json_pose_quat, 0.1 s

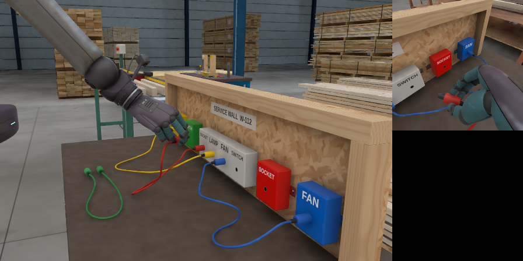R 597 -13 196, 40 40 -82, 73 -68 2, 13, tips 16 32 124, 24 59 125, 5 60 125, -10 43 56, -22 42 51. Base. Camera 602 -848 412, 5 97 -23, 100 -5 0
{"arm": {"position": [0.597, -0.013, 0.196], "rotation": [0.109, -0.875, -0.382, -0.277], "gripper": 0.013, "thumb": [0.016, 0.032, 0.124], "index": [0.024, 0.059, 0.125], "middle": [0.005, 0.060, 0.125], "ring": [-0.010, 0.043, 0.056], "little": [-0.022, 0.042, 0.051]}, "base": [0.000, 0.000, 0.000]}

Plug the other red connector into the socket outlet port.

{"arm": {"position": [0.646, -0.043, 0.169], "rotation": [0.080, -0.910, -0.289, -0.287], "gripper": 0.000, "thumb": [0.018, 0.057, 0.115], "index": [0.022, 0.047, 0.121], "middle": [0.005, 0.047, 0.119]}}
